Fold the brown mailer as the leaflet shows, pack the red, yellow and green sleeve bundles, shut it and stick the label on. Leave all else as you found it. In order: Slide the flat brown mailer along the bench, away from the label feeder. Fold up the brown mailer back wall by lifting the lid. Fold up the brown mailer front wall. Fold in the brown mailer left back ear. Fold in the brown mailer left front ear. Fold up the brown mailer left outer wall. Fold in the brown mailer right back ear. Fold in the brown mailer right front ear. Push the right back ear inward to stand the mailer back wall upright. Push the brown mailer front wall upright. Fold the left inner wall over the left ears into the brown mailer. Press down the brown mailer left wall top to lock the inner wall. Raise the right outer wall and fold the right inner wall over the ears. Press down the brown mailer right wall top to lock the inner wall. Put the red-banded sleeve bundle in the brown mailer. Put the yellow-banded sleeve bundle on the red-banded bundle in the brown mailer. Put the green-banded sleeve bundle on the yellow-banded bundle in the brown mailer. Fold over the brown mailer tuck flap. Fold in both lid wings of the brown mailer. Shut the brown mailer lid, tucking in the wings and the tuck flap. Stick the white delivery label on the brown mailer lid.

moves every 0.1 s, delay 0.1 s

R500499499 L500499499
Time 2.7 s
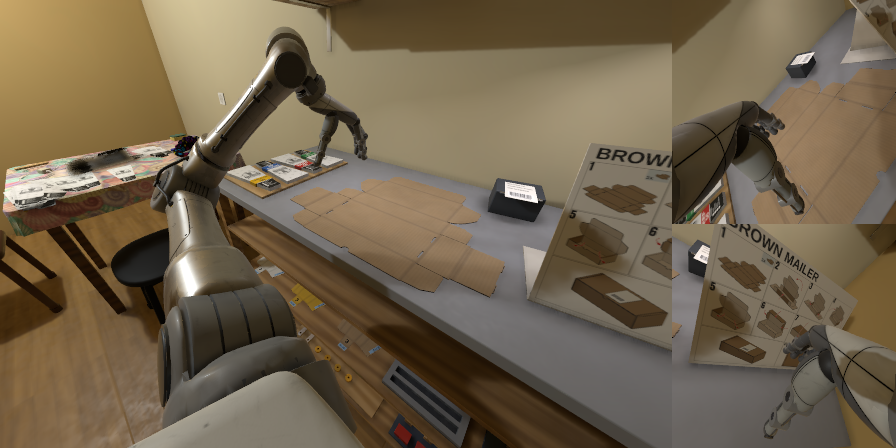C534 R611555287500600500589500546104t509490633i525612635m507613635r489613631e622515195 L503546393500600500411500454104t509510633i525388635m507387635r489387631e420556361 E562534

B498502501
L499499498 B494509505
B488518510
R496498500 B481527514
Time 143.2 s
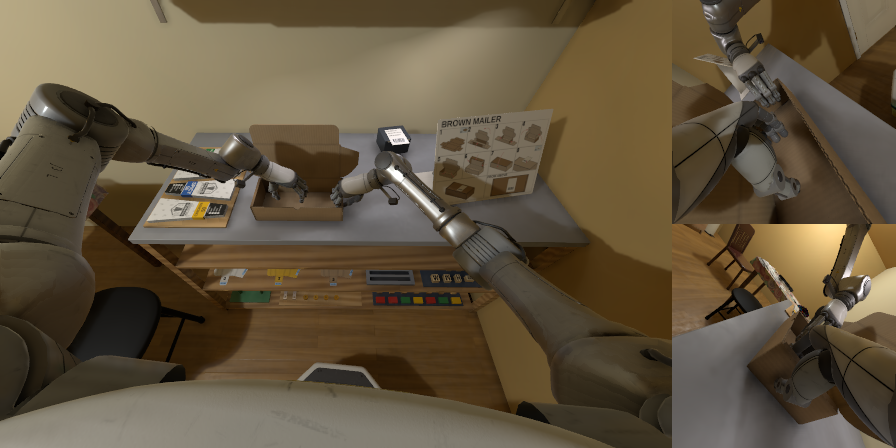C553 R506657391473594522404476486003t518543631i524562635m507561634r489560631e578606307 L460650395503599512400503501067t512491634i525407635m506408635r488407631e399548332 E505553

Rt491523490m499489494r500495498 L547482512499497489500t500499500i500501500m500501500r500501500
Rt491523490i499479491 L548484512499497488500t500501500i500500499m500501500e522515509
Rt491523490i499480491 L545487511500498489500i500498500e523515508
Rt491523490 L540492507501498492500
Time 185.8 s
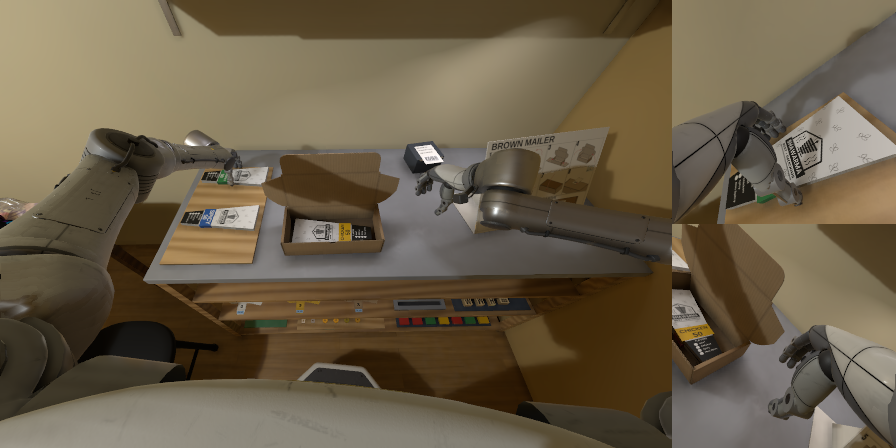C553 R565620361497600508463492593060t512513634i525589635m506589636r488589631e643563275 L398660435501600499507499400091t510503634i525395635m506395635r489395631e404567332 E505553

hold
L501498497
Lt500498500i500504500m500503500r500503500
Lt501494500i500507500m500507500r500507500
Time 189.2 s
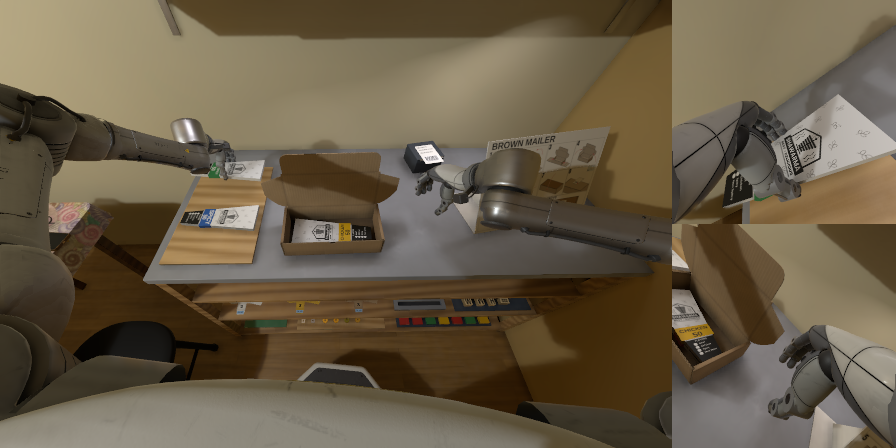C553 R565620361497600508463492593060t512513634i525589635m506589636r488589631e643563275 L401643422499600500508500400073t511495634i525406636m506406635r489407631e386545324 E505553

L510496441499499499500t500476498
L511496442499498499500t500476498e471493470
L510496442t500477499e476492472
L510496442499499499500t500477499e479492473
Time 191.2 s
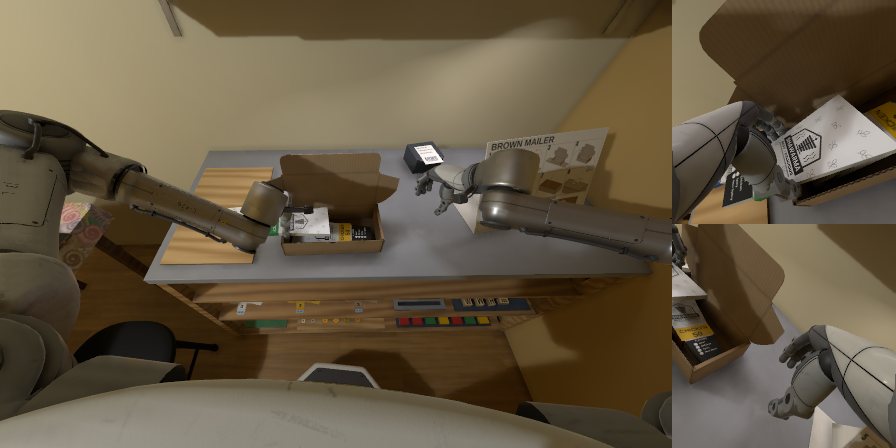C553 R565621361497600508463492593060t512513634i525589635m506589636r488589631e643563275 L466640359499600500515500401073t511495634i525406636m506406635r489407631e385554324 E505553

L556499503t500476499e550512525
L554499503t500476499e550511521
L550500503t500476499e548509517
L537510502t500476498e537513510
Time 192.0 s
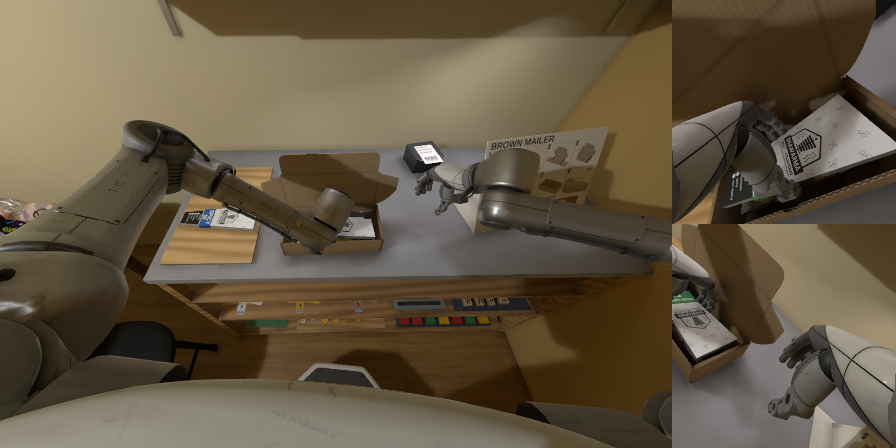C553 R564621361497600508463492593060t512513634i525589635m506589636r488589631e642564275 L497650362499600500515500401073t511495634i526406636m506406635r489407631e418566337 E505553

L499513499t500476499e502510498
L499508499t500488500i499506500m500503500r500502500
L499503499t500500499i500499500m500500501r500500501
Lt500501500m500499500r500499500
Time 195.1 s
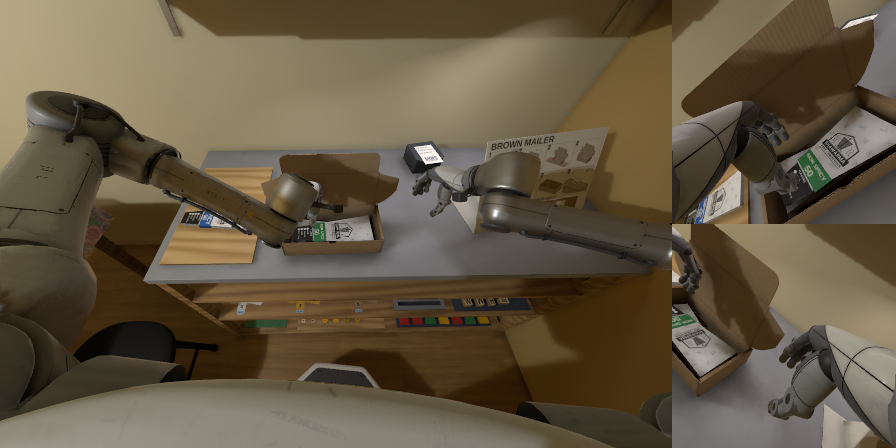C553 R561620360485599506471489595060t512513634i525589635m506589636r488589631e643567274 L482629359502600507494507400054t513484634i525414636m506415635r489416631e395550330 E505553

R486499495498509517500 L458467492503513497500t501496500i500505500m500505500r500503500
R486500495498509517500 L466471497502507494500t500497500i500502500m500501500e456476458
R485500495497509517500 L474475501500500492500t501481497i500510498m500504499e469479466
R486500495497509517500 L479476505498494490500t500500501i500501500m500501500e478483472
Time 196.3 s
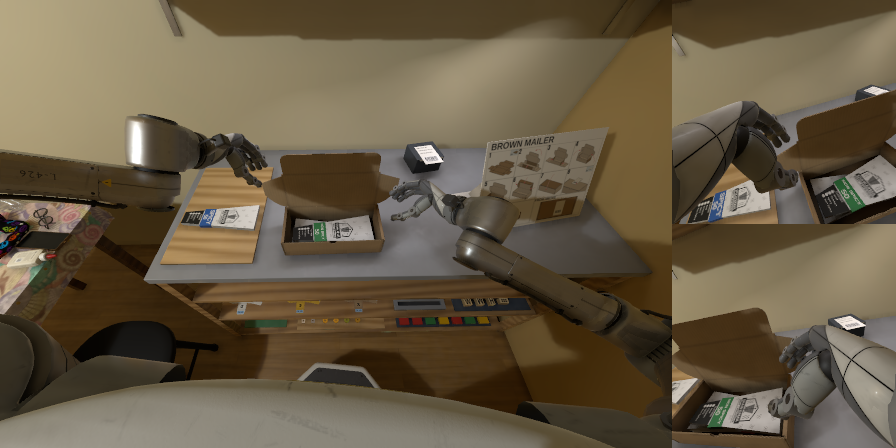C553 R539619357426564518519494598060t512513634i525589635m506589636r488589631e632604259 L451595364543590511509508401045t514480634i525419635m506418635r489418631e358528290 E505553

R475502497503511515500 L498484513497493491500
R473502498504512515500 L512490521498497493500
R472502499505513514500 L527495529499501495500
R470503500505514514500e425546475 L537499533500505498500e525505544
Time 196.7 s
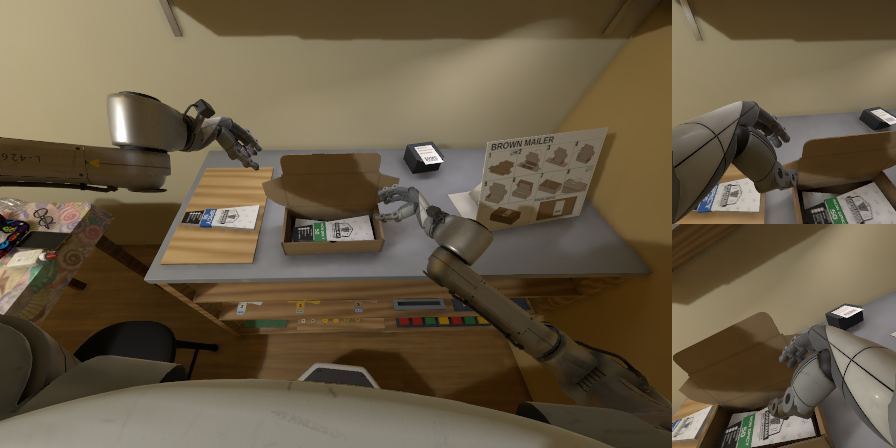C553 R529619357418546533536496593060t512513634i525589635m506589636r488589631e612627250 L451588371555583511520501402045t514480634i525419635m506418635r489418631e358526290 E505553

R469501501506513513500e419538474 L542502534500506500500e530504546
R470500501506512512500e418528475 L544503534501507500500e534506546
R471500502505512511500t500499500i500501500m500501500r500501500e426518479 L543503533501507500500
R469501504505511510500e436510488 L541504530501506501500
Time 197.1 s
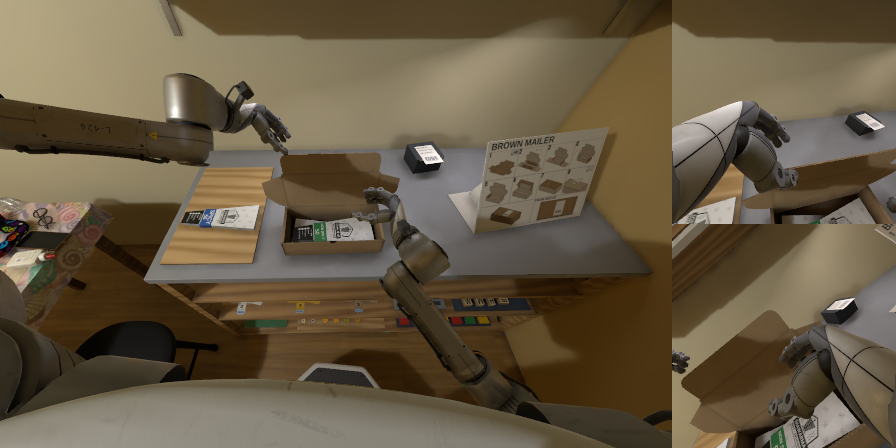C553 R516619358419527552554498584060t512513634i525589635m506589636r488589631e579643239 L469589386557582506511499401045t514480634i525419635m506418635r489418631e370528308 E505553

R467500507505509508500e447504497 L540506526501505501500
R467499511503505505500e465500510 L537511515
R470499512e483498521 L533516504501501500500
R482498508e495498517 L529518498
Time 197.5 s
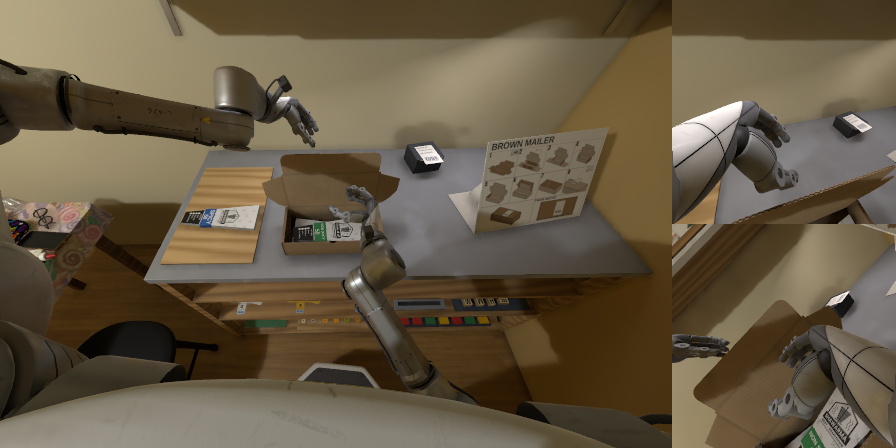C553 R502619362424515564564500577062t512512634i525590635m506590636r488590631e557645237 L485592396557582501504499400045t514480634i525419635m506418635r489418631e384531322 E505553

Re500499508 L526516497
L516509497
hold
hold
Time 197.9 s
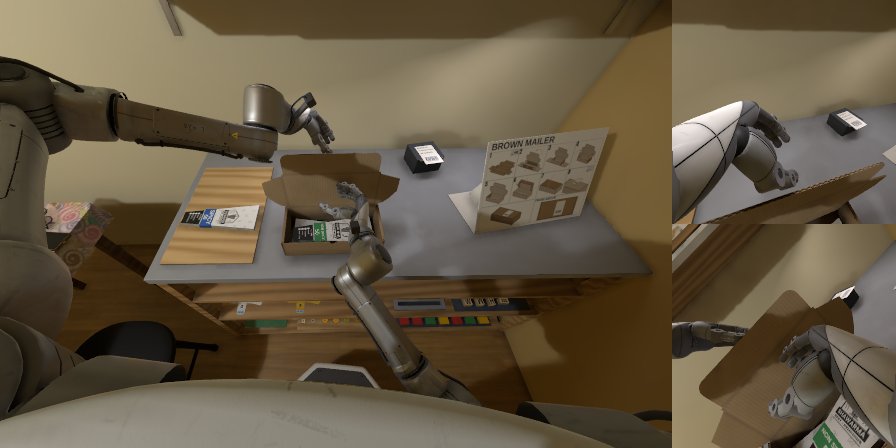C553 R497619364424514564564500576062t512512634i525590635m506590636r488590631e555645241 L495599396557582501503499400045t514480634i525419635m506418635r489418631e391538327 E505553

hold
L501499499
hold
L503499499
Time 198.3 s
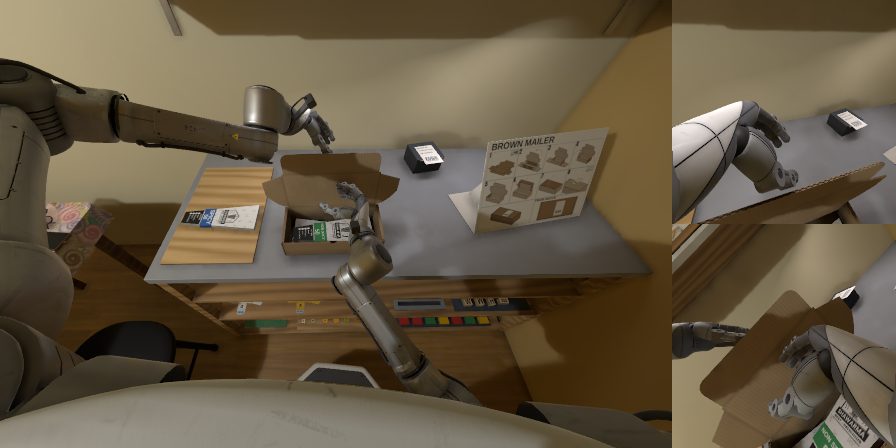C553 R497619365424514564564500577062t512512634i525590635m506590636r488590631e555645241 L495599396558582502503500400045t514480634i525419635m506418635r489418631e391538327 E505553

R502499499 L503498499
hold
hold
R501499502e503499507 L505498494
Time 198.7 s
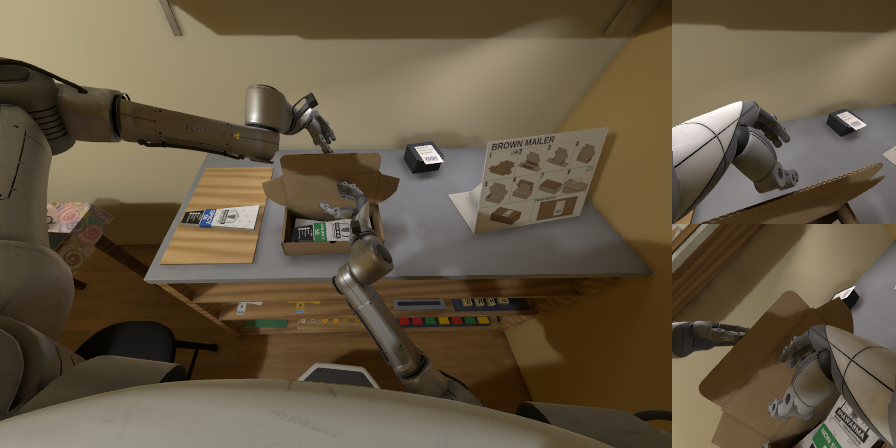C553 R497619365424514564564500577062t512512634i525590635m506590636r488590631e555645241 L496599396558582502503500400045t514480634i525419635m506418635r489418631e391538328 E505553

R501499505e506499511 L509497489
R501499506500501501500e508498512 L509497483
R501499504e508498511 L507497478502501500500
Re508499509 L504499473503501500500
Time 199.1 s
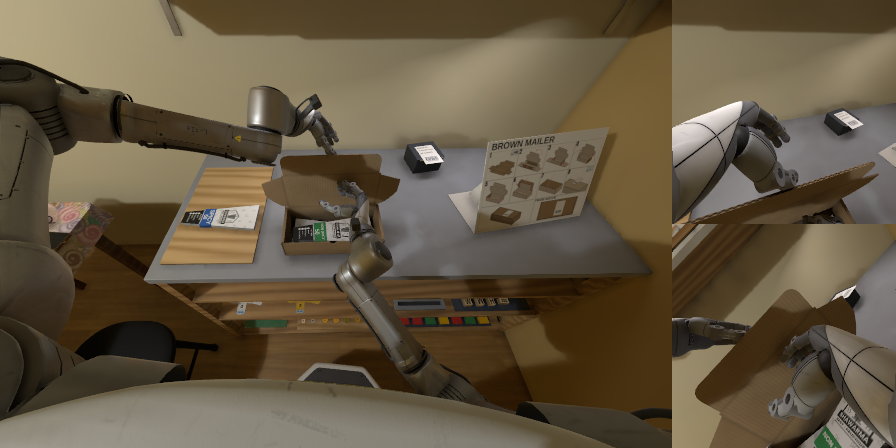C553 R497619367425514564565500576062t512512634i525590635m506590636r488590631e558644244 L498598392558582502504500400045t514480634i525419635m506418635r489418631e391538328 E505553

R501499499e509499508 L503503469504500500500
R501499499e509498508 L503507471
R500500500e508498507 L503511475
R500503502e504499505 L503515480499501500500t499505501
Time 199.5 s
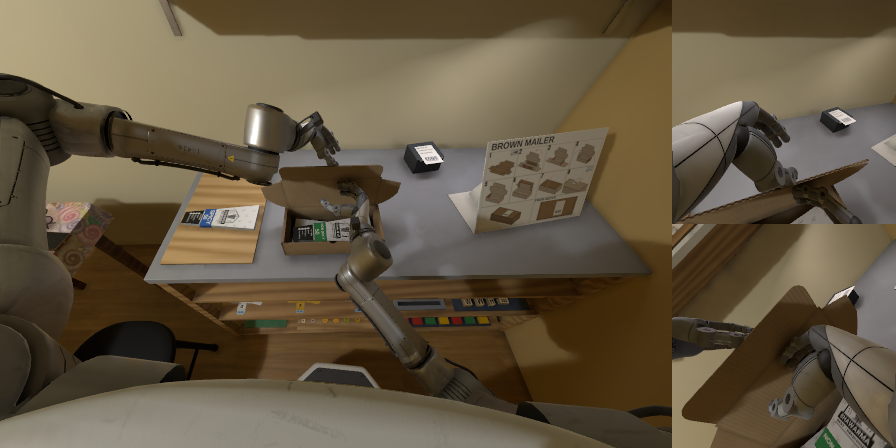C553 R498619367425514565565500576060t512512634i524587635m506589636r488590631e561644247 L499599381558582506504505400041t514476634i525419635m506418635r489418631e388542326 E505553

R500505502i501505501e501500503 L503517485497500500500t499506501
R499508503i500506501 L502519490496500500500t498510502
R500510503500499500500i500508501m500502500 L501520494496500500500t498511501
R500512503i500509500 L501521497496500501500t498513501
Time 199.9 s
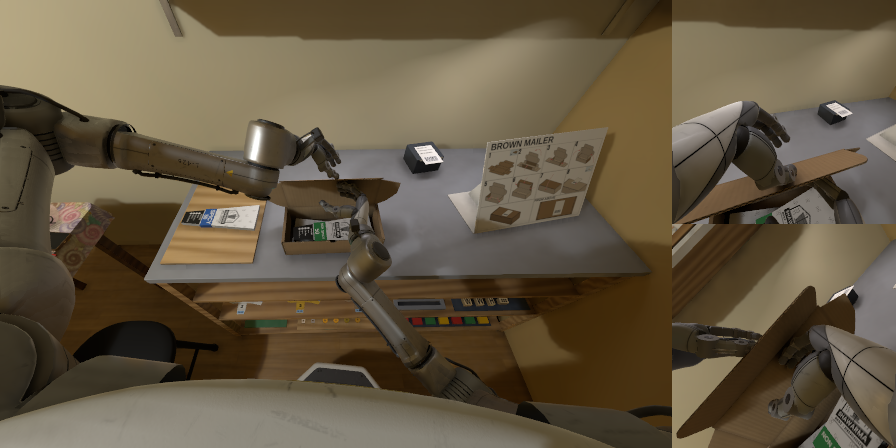C553 R497620368425514565565500576059t512512634i525585635m506588635r488590631e562644247 L499604375558582503503502400038t515473633i525419635m506418635r489418631e387546326 E505553

R500512503i500510500 L501521499496500501500t498513501
R500512503m500502500 L501520501493500500500t498512501
R500512502i500511500 L500519502490500500500t498511501
R501511502m500501500e499500500 L500515502490500500500
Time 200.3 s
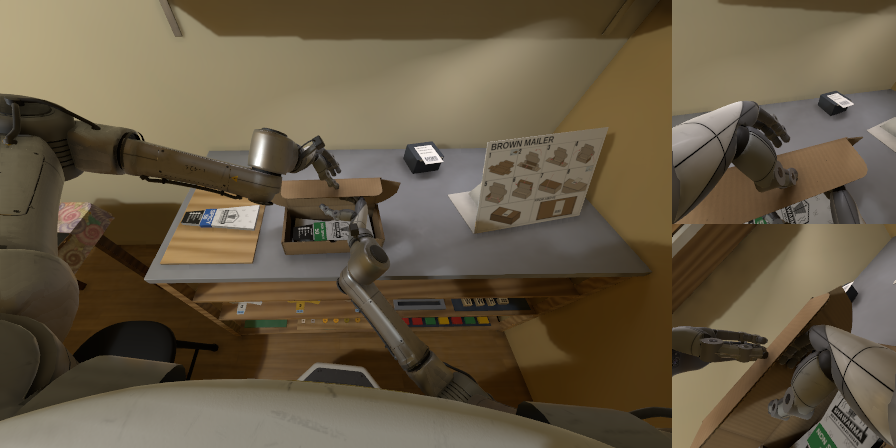C553 R497625368425513564565500576060t512512634i525586636m506590635r488590631e559644245 L499611375558582497503494400045t514480634i525419635m506418635r489418631e388549326 E505553

R503510501t500502500i500501500m500498500r500498500 L501511501492500500500
R512509493t501505500i500493500m500494500r500495500 L501507500t500501500
R522507484t501508500i500489500m500491500r500491500 Li500502500m500502500r500502500
R529505481499499499500t502510500i500489500m500490500r500490500e530500484 L501501499504500501500t501492500i500505500m500505500r500505500e500504500
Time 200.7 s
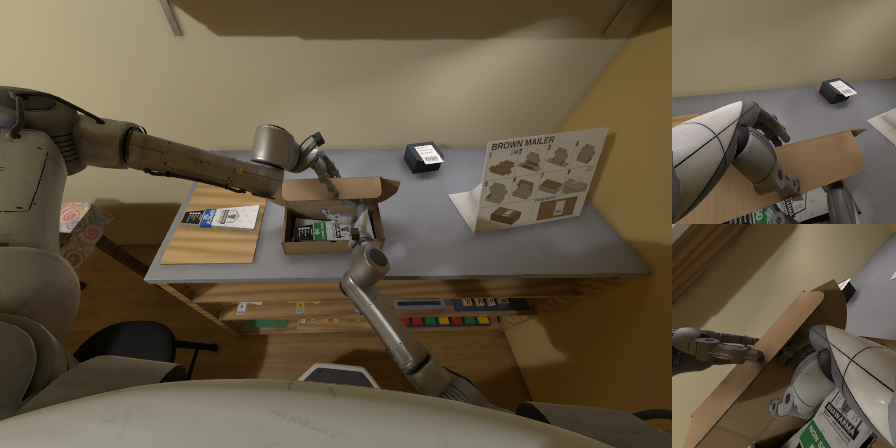C553 R499630367425514564565500576059t512514634i525589636m506589635r488588631e560645242 L499616375558580487503482402055t512489634i525419635m506418635r489418631e390547327 E505553

R534503484499498498500t502511500i500490500m500489500r500489500e543497492 L501501500509500501500t502487500e499511499
R542500492498495495500t502509500m500495500r500495500e563489505 L500503501512500501500m500504500
R549496499496493493500t501503500i500495500m500495500r500495500e580479517 L501504501513500500500t502487500i500503500m500504500r499500500
R553494503495492492500i500498500m500499500e586468523 L501505502510500500500t502486499i500505500m501500500
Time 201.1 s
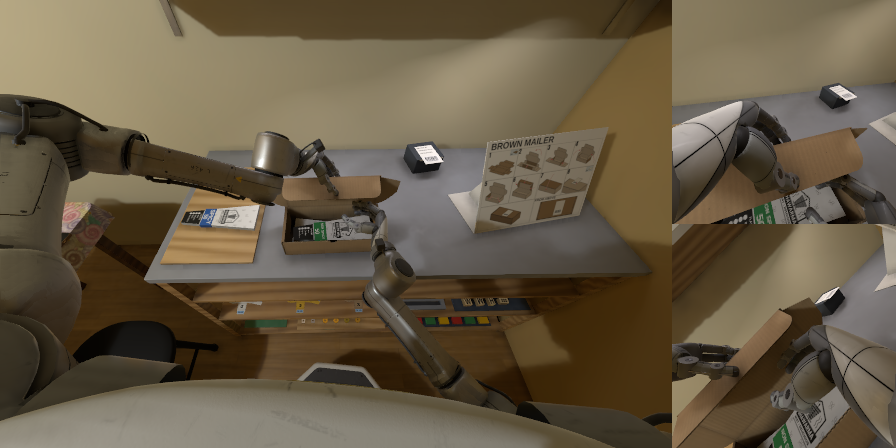C553 R514632361423518561562499578034t514526634i525575636m506576635r488576631e579643238 L499616375557582495503492400045t513484635i525424635m506423635r489422631e389550327 E505553

R553493504495492492500t500506499i499494499m500497500e583459522 L500506502506500500500t500498499
R553491504495492491500t500501500i500499500 L500505503t501490498i500504499m500503499r500501500
R552491504494491491500t500503499i500498499 L500506503500500500500t501491498
R551492504494491491500t500499500i500502500m500499500 L499506503498500500500t501490499
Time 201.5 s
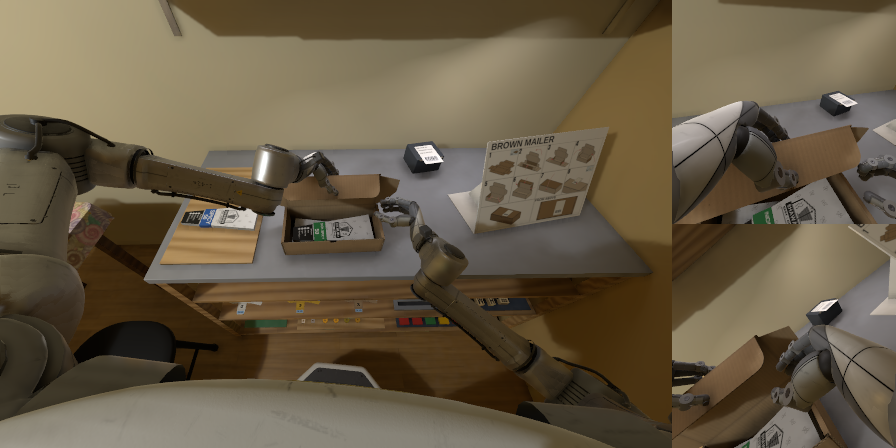C553 R539629362419534548551498586027t515529634i525571635m506573635r488574631e621620247 L499617377557582503503501400038t514480634i525426635m507425635r488423631e388556326 E505553

R549491506495491491500 L499506503498500500500t500492499m500501500r500501500
R537490511496490491500 Lt500493499i499503499
R523487518496489490500 Lt500494499m500501500
R509484525496488490500e520432549 Lt500495499r500501500
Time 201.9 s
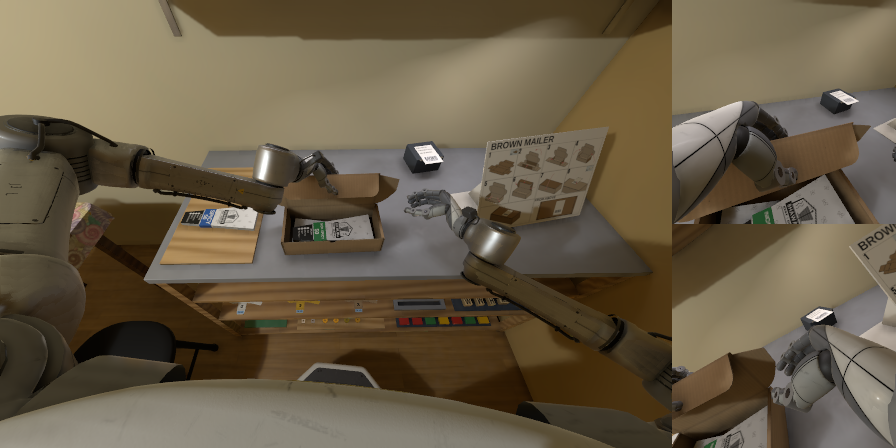C553 R555626365418545535539499592028t515529634i524572635m506573635r488574631e636601252 L499619378557582501503499400035t514477634i525427635m507426635r488424631e388556326 E505553

R499483530497486489500 L499501501499500500500t500496500
R494482532497485489500 L499499502496500500500t500499500i500501500
R493481531497486489500 L499497503493500500500t500501500i500499500m500499500r500499500
R495483526497489491500 L499495503491500500500r500498500
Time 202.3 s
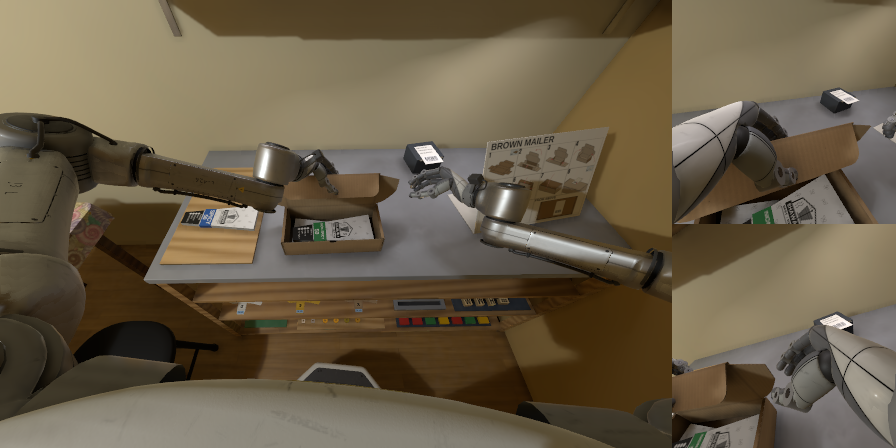C553 R557621376421558516520500598028t515529634i524572635m506573635r488574631e642573273 L499619378557582498503496400035t514478634i524427635m507426635r488425631e388555326 E505553

R497486519498491493500 L500494502490500499500i500498500m500498500
R498491510499495495500 L500493502490500500500t500499500m500498500r500498500
L500493502491500500500t500501500i500497500m500497500r500497500
L500491502493500500500r500497500
